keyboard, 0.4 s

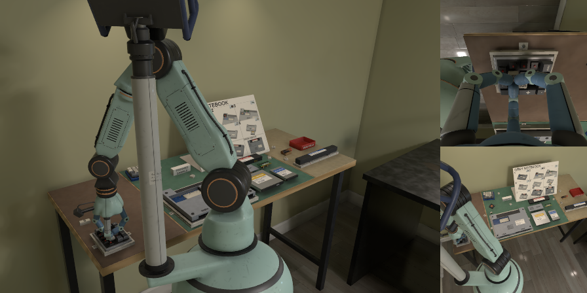R -324 726 976, -1 100 0, -14 0 99, 4, tips 0 -10 133, 9 5 133, -9 5 133. Base. Camera 1617, 1 39 92, 100 -3 0

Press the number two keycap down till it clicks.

> f2 x4 thumb 0 4 -1 index -4 -3 -2 middle 4 -3 -2
